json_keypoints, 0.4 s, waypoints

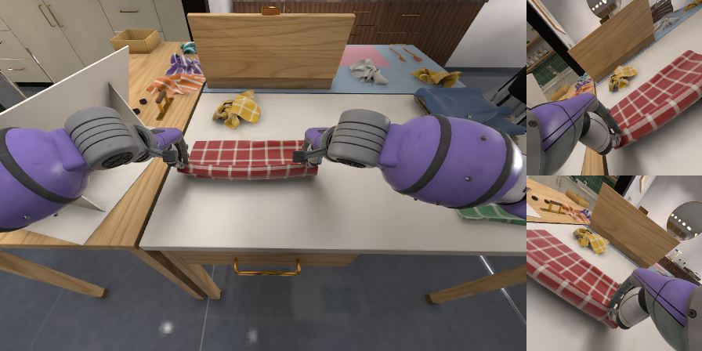R 533 -116 877, 12 0 -99, 99 5 12, 0, tips 16 44 122, 22 57 125, 4 54 124, -12 52 122. L 532 204 878, 11 -1 -99, -99 5 -11, 0, tips 15 -43 122, 21 -56 125, 4 -55 123, -12 -52 122. Base. Head 0 50. Camera 180 0 1250, 64 0 -77, 0 -100 0
{"right": {"points": [518.8, -116.5, 996.4, 522.7, -116.8, 876.1, 542.6, -115.8, 878.4], "thumb": [16.1, 44.1, 121.8], "index": [21.5, 56.7, 125.0], "middle": [4.0, 53.7, 123.9], "ring": [-12.4, 51.9, 121.5]}, "left": {"points": [518.5, 204.8, 997.2, 521.8, 204.3, 876.9, 541.7, 203.2, 879.1], "thumb": [15.4, -42.9, 121.8], "index": [20.7, -56.4, 124.8], "middle": [3.7, -55.3, 123.4], "ring": [-12.5, -52.5, 121.7]}, "base": [0.0, 0.0, 0.000], "head": [-0.002, 0.872]}

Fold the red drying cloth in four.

{"right": {"points": [486.0, -116.6, 964.3, 483.2, -116.5, 844.0, 503.1, -115.5, 845.2], "thumb": [16.8, 53.1, 118.2], "index": [20.6, 47.8, 121.7], "middle": [4.2, 51.9, 123.0], "ring": [-12.4, 52.3, 121.5]}, "left": {"points": [485.7, 204.4, 965.0, 482.7, 204.3, 844.6, 502.8, 203.2, 845.8], "thumb": [17.2, -51.9, 117.8], "index": [20.5, -48.3, 121.6], "middle": [3.9, -54.3, 123.0], "ring": [-12.5, -52.9, 121.7]}, "head": [0.000, 0.869]}
